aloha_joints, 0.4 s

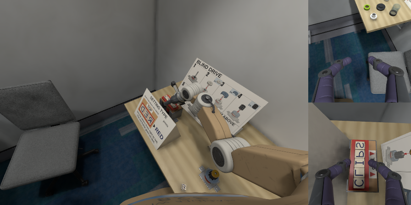R joints 25 0 5 73 -19 -64 90, 567 -245 102, 54 13 -83, 25 -97 1, 38, tips 0 -28 146, 0 27 146. L joints 32 43 1 65 26 -91 132, 389 744 246, -1 61 -79, 100 1 -1, 37, tips 0 27 146, 0 -27 146. Torso joints 628. Base. Head -15 49. Camera 91 -18 695, 63 -17 -76, -26 -97 0
[0.560, 0.758, 0.017, 1.142, 0.446, -1.581, 2.309, 0.29, 0.000, 0.027, 0.146, 0.000, -0.027, 0.146, 0.435, -0.007, 0.088, 1.278, -0.330, -1.119, 1.569, 0.30, 0.000, -0.028, 0.146, 0.000, 0.027, 0.146, 0.628, 0.000, 0.000, 0.000, -0.261, 0.856]

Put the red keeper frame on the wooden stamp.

[0.561, 0.758, 0.017, 1.142, 0.446, -1.581, 2.309, 0.29, 0.000, 0.026, 0.146, 0.000, -0.026, 0.146, 0.436, -0.007, 0.088, 1.277, -0.330, -1.119, 1.569, 0.37, 0.000, -0.031, 0.146, 0.000, 0.031, 0.146, 0.628, 0.000, 0.000, 0.000, -0.261, 0.856]
